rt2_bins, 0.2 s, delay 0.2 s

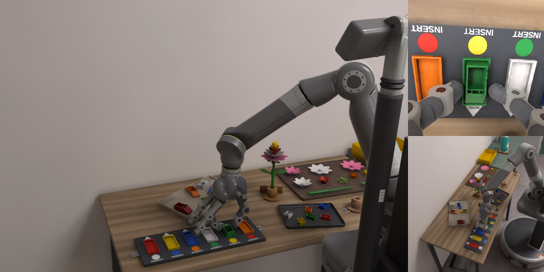R 322 420 41, -1 6 -100, -16 99 6, 32, tips 0 -29 176, 30 114 165, 0 27 178, -30 114 165. Camera -927 744 845, 91 -18 -36, -20 -98 0

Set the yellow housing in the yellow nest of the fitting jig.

0 131 128 141 128 128 129 199 128 128 128 128 129 127 128 128 128 128 129 127
